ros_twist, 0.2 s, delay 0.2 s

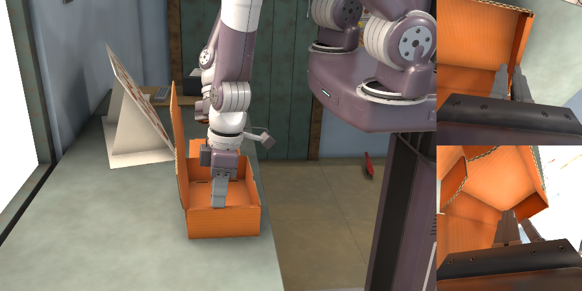R 392 60 126, 2 58 -81, -90 37 25, 0. L 402 212 90, 11 1 -99, 0 100 1, 12. Base. Camera 448 990 574, -6 -90 -42, -100 6 -1

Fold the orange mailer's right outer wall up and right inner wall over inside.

right_twist: {linear: {x: -0.008, y: -0.261, z: -0.012}, angular: {x: -0.23, y: 0.76, z: -1.34}}
right_gripper: {position: 0.000}
left_twist: {linear: {x: -0.003, y: 0.003, z: -0.041}, angular: {x: 0.00, y: 0.00, z: 0.00}}
left_gripper: {position: 0.036}
cmd_vel: {linear: {x: 0.000, y: 0.000}, angular: {z: 0.00}}
